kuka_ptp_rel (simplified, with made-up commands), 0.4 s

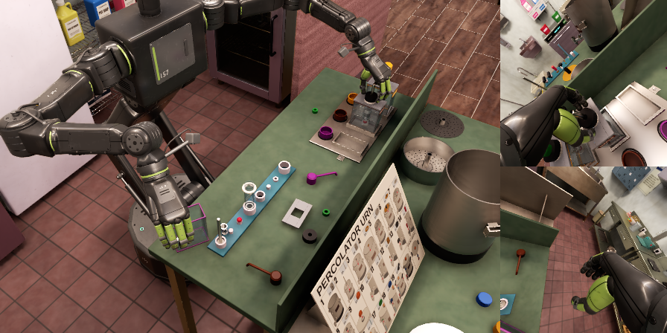R joints 108 67 -97 98 -112 75 -126, 541 -396 264, 1 0 -100, 93 -37 1, 50, tips 15 14 124, 21 79 125, 4 80 125, -12 80 122, -27 82 109. L joints 85 70 -87 82 81 -50 12, 562 451 155, 1 0 -100, -100 5 -1, 45, tips 15 -17 124, 24 -77 125, 6 -77 126, -10 -40 65, -22 -40 58. Torso joints 398. Base. Camera 1033 -721 1066, -45 52 -73, 76 65 -1

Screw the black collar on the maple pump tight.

R: PTP_REL {A1 -0.01, A2 -0.03, A3 -0.02, A4 -0.06, A5 0.01, A6 -0.03, A7 -0.02}
R: GRIP(50.6)
L: PTP_REL {A1 0.52, A2 -5.45, A3 -0.46, A4 5.48, A5 -24.72, A6 -20.31, A7 51.30}
L: SET_little({little_x 0.9, little_y 0.3, little_z 1.1})
